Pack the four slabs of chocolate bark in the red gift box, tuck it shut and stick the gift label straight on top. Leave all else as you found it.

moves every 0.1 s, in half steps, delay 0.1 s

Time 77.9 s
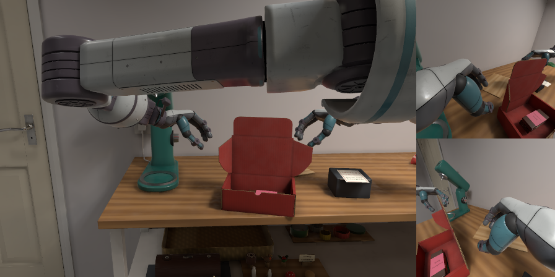C515 R584578532435576492461475589048t522524653i530592654m506592654e734528466 L493578530566575495464525410048t521476653i530408654m506408654e436511404

R512504486502500499500t500497500i500504500m500503500 L495504480500500507500t500497500i500503500m500503500
R525510471504500495500 L489508458500498516500t500495500i500502500m500501500
R539514453507500491500i500502500 L481512430501496525500t500499500i500500501
R550518440509498488500e546500456 L478514408501496532500i500500501m500500501
R554522430511498487500e549498449 L476518398501496537500t500495499i500504499m500503499
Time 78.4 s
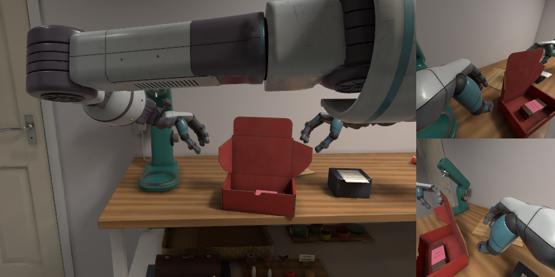C515 R590580525438578495460474588054t521521653i530595654m506595654e739530461 L490580520556583496463521409044t521473653i530409655m506409654e434507396

R551526425510498485500e546502449 L479520399501494537500t500500501i500502499m500501500
R530532419510496482500 L493522406501494537500m500501500
R510538417514496480500 L510522417498496536500t500503501
R491536424514496480500 L533518438499496533500
R481534434512496481500 L547518453500496531500
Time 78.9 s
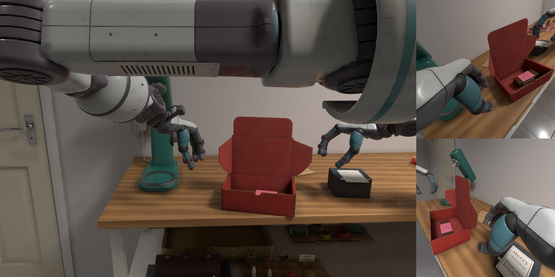C515 R599588505450587504454470583054t521521653i530595654m506595654e749534449 L487586496526596499463509408042t521473654i530411654m506411655e433497372

R475532438510496482500e479532508 L560518464500498528500
R475536438510498482500e476534510 L571518471499498526500
R472534438511498484500e471540510 L579516476501498525500
R466536432511498484500e462550514 L589518489500498519500
R457540425511498484500e450558518 L595522503500498512500
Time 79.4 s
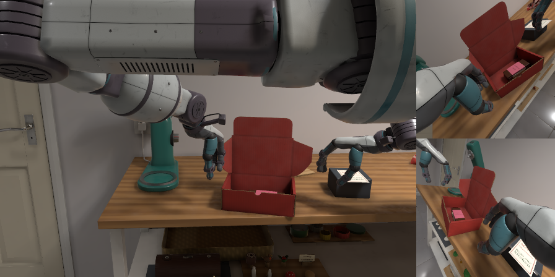C515 R594597490463592512448469579054t521521653i530595654m506595654e744543450 L503591488503600500464501407043t521474654i530411654m506411655e433496372

R449542428511498484500 L590532530
R443542432510498485500 L575540555
R437542435508498486500 L550554571
R435540434509498488500e413570522 L530566573
R432538441507498489500 L513580557
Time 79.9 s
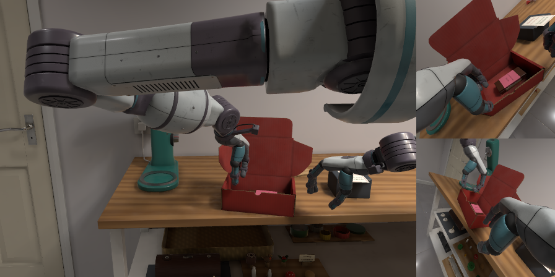C515 R581607472475595520442469576054t521521653i530595654m506595654e728561454 L522601499500600500465500406043t521474654i530411654m506411655e434509394

R429536447507498489500 L506590534
R426532470505498492500e405554517 L500582516
R425524496e416536520 L498564508
R443514518e442514521 L499544505
R471508525e472500515 L498536501
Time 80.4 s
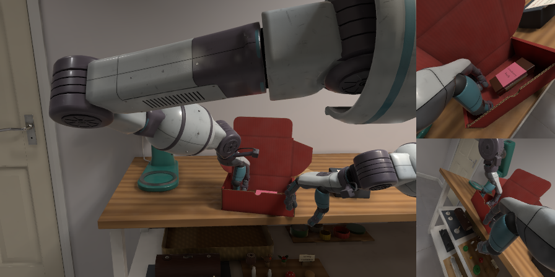C515 R563615464480595524440469573054t521521653i530595654m506595654e705575459 L524620506500600500465500406043t521474654i530411654m506411655e438520406

R495502526500498500500e501488509 L500526500500498500500
R507500526500496500500e516482507 L500512500500496500500
R513498529501492502500e530472510 L497508502502492499500
R516500535500486500500m499502501 L496508505503486501500t501500500
R518500538500484500500 L495508508503482501500e501504506
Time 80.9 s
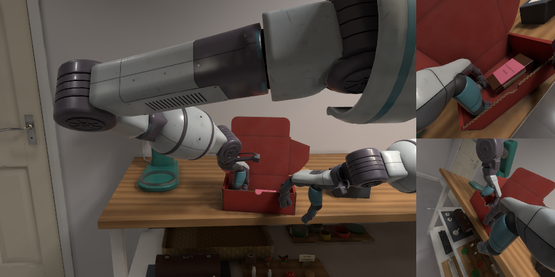C515 R562616471480595523436469571053t521521653i530595654m506594654e704572462 L523623507500600499469499405042t520473654i530411654m506411655e439523408

R520498541498482501500m499503501 L496508509502482499500
R520498541498482501500 L495508510502482499500t502499499
R521496543498482501500 L496508509503482501500
R515498537498484501500 L495508508503484501500i500500501
R514498531498488501500e525458511 L496508505503486501500
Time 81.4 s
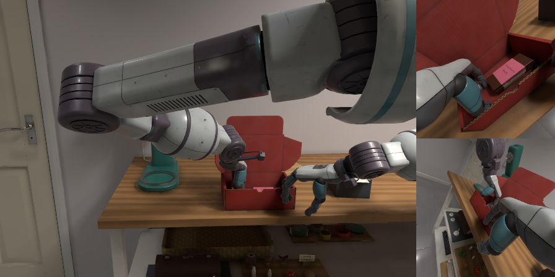C515 R567616481476595519425469559054t521521653i530595654m506595655e715559466 L523623510500600500486500401040t522472653i530411654m506412654e440525410

R519490512498492501500m499503500e525466503 L497508502m500498500
R533480492e537472492 L497508499500496500500
R551464488e553466484 Lt500501501m500499500
R566450500m500499500e566448481 Li500497501
R576440529m501498500e573428482 Lt500502501i500496501m500501500
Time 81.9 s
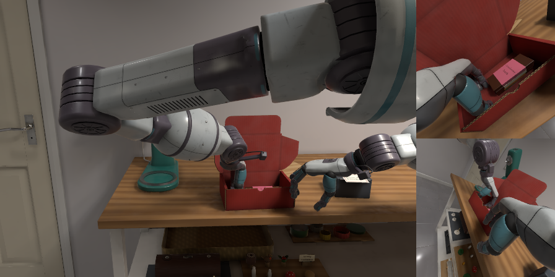C515 R574611480475595518423469556055t521521653i530595654m505597655e722553465 L523623510501600500489500401040t522472653i530413655m506410654e440525410

R578442551500500500500e575416481
R572452573e565414484 Li500496500
R565460589e549416489 Lt499504500
R559468595e538424493
R555470595e530430496
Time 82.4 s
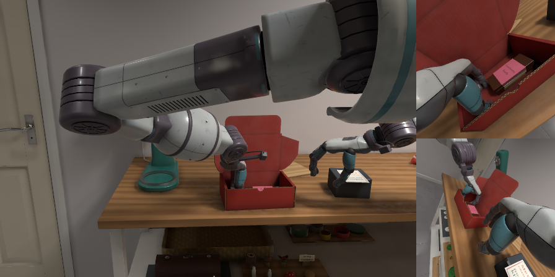C515 R593598497475595519423469556054t521521653i530595654m506595655e738533461 L523623510501600500489500401040t522472653i530411655m506411654e440525410

R545476578e522442498 Lt499504501
R534480557e513456499
R519490531e507476500 Lt499504501
R508496514e503490501 Lt499505501
hold
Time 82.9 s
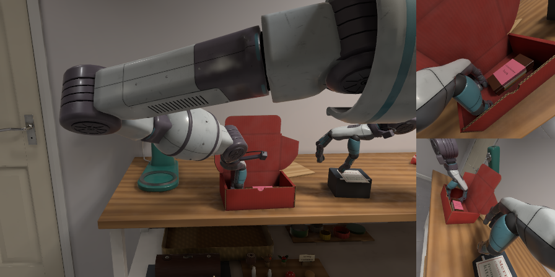C515 R602594511475595518423469556054t521521653i530595654m506595655e744520460 L523623510501600500490500401041t522472653i530411655m506411654e440525410

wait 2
R498500501 Lt498506500
hold
R497500499
Lt499505501
R498500501
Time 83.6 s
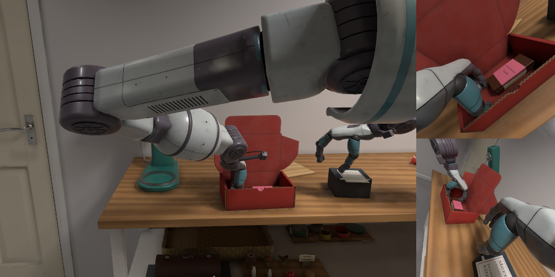C515 R601594511475595518423469556054t521521653i530595654m506595655e744520460 L523623511501600500490500401043t521474653i530410655m506411654e440525410

Lt499504501
Li499499500
R497502507 L497512499
R493504527500498500500 L496520498
R488508554 L496526498t500503500
R482512583500496500500 L496528498
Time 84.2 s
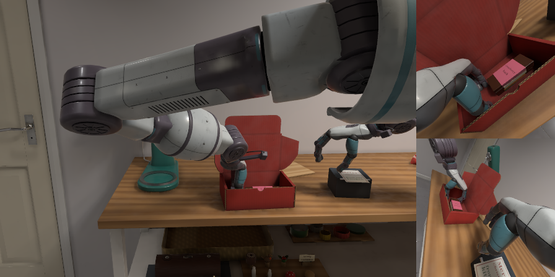C515 R601594515475595518423469555054t521521653i530595654m506595655e742520461 L523623511500600500489500401044t521474653i529410654m506411654e440525411

R475514599500494500500e450468553 Lt500503501i501500501
R471512604e441462557 Lt501500500i501500500
R464510587500496500500 Lt501495500i501502500m500501500
R450508549 Lt501490498i500504499m500503499
R442506512 Lt501490499i500505500
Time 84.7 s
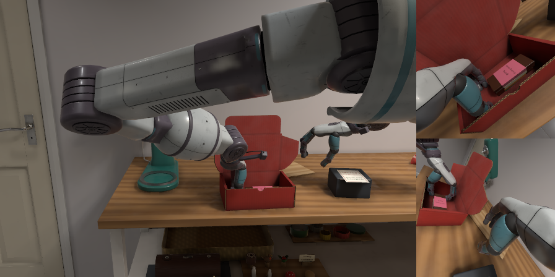C515 R594597537474595517420469552054t521521653i530595654m506595655e729512474 L523623511501600500490500401044t521475653i529411654m506411654e440525411

R446504488
R460500480
R482502474 Lt501492499
R497506467 Lt501493499i501504499m500499500
R502506468 Lt501494500m500499501
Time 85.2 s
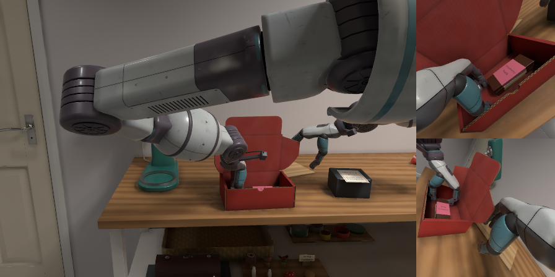C515 R584598532475595517421469552054t521521653i530595654m506595655e723518477 L523623511501600500490500401042t521474653i529410655m506414653e440525410

R497506464 Lt501495500i501503500
R491504461 Li500502500m500499501
R481500457e504518495
R471490456e496512500 Lt501496500
R465484458e488510507 Lt501497500i500501500m500499500
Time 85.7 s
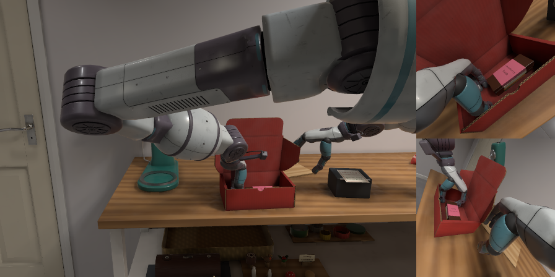C515 R583599522474595517421469553054t521521653i530595655m506595655e726524474 L523623511501600500490500401042t520474653i530412654m506413654e440525411

R456478466e479506512 Li500500501m500498500
R448478475
R443478495 Lt501498500
R452484506i500502500 Li500499500
R471492510
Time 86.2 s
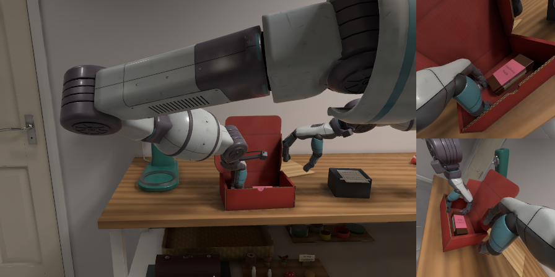C515 R572594515474595517421469553053t521521653i530594654m506594655e720526478 L523623511501600500490500401043t520474653i530412655m506411654e440525411

R497496507i500501500
R533500504 Lt501497500i500501500
R560500503 Lt501495500i500502500m500501500
R580502508e564470464 Lt501494500
R581502510e562466463
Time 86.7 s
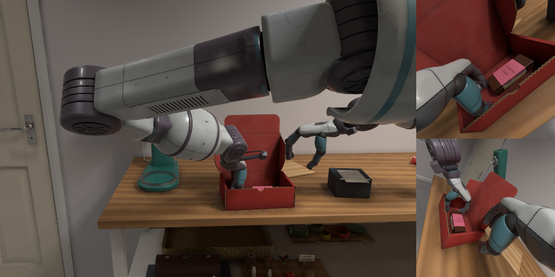C515 R578592516474595518421469552054t521521653i530595654m506595655e723524476 L523623511501600500489500401042t520474653i530412654m506411654e440525411

R566502509e550470467
R545504505 Lt501496500
R520504502 Li500501500
Lt501497500
R498502504 Lt501498500m500499500
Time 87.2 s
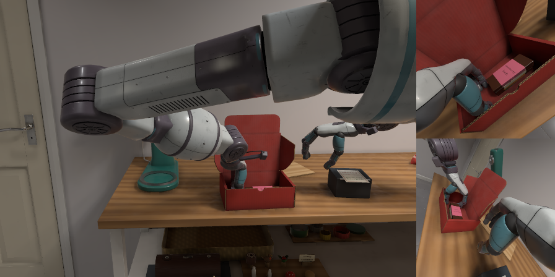C515 R591593516474595517421469552054t521521653i530595654m506595655e734519469 L523623511501600500489500401042t520474653i529412654m506412654e440525411

Li501500500
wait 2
R499502505 Lt501496500i500501500m500501500
Lt501495499i500502500
R499504505
hold
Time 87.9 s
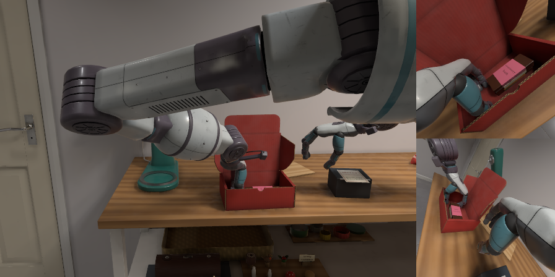C515 R591593517474595517421469552054t521521653i530595654m506595655e734519469 L523623511501600500490500401042t521474653i530412654m506412654e440525411

Lt501494500
R498502504 L496526498t501493500i500503500m500501500
L496510498501498502500
L495488496501494502500
L497454495501494502500t501496500i500503500
L499416491501494502500t500503500i500498500m500499500
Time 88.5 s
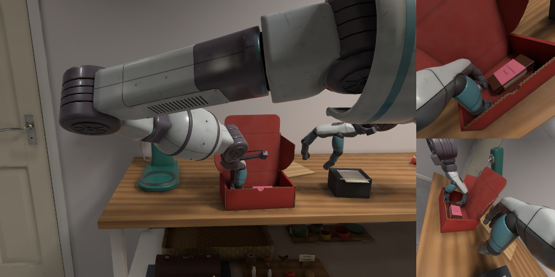C515 R591593517474595517421469552054t521521653i530595654m506595655e734519469 L522621510500600500492500400035t521469653i530414654m506413654e440525410

L503400475t500505501i500497501m500498501
Rm500499500 L503402458
R498500504495502503500t500503500i500497500m500497500 L498420438
R495494515491506508500t500504500i500498500m500498500 L490438422t500501500
R491488524485508514500t500500501i500500501 L464456421
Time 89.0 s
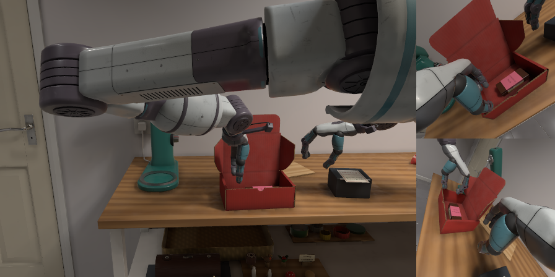C515 R590592518473595516422469554052t522522653i530594654m506593655e734518469 L522598501500600501494501400042t521473654i530411655m506411655e436515401

R490486527482510516500t500499500i500500501m500499500 L437468438499500498500
R492490519488508512500t500505499i500496499m500497499 L449484465
R497500507496504505500t500502500i500497500m500499500
Rt500501500i500499500 L498506501
Ri500501500
